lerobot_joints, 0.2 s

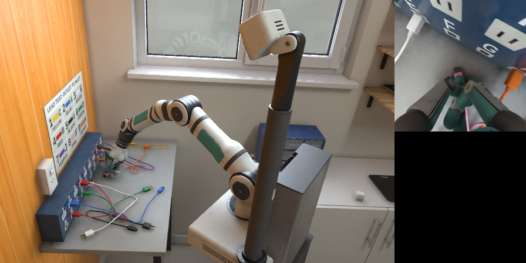R joints 4 56 71 38 50 48, 770 66 18, 19 46 -87, 27 -87 -41, 21, tips 0 24 109, -23 9 81, 14 19 146, 4 -8 128, -23 -8 147. Torso joints 672. Base. Camera -285 824 944, 51 -71 -48, -80 -60 5
{"j1.pos": 4.4, "j2.pos": 55.7, "j3.pos": 70.6, "j4.pos": 38.1, "j5.pos": 50.4, "j6.pos": 48.4, "grip.pos": 14, "thumb_x.pos": 0.0, "thumb_y.pos": 23.7, "thumb_z.pos": 109.3, "index_x.pos": -22.5, "index_y.pos": 9.0, "index_z.pos": 81.2, "middle_x.pos": 14.1, "middle_y.pos": 19.1, "middle_z.pos": 146.3, "ring_x.pos": 4.0, "ring_y.pos": -7.7, "ring_z.pos": 128.4, "little_x.pos": -22.6, "little_y.pos": -7.6, "little_z.pos": 146.5, "t1.pos": 672.2, "forward.pos": 0.0, "left.pos": 0.0, "turn_left.pos": 0.0}

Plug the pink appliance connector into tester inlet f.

{"j1.pos": 4.4, "j2.pos": 55.8, "j3.pos": 70.5, "j4.pos": 38.3, "j5.pos": 50.4, "j6.pos": 48.3, "grip.pos": 19, "thumb_x.pos": 0.0, "thumb_y.pos": 28.2, "thumb_z.pos": 100.4, "index_x.pos": -19.5, "index_y.pos": 6.9, "index_z.pos": 93.6, "middle_x.pos": 14.5, "middle_y.pos": 20.0, "middle_z.pos": 147.4, "ring_x.pos": 8.2, "ring_y.pos": -11.5, "ring_z.pos": 122.5, "little_x.pos": -20.3, "little_y.pos": -6.1, "little_z.pos": 146.5, "t1.pos": 672.1, "forward.pos": 0.0, "left.pos": 0.0, "turn_left.pos": 0.0}
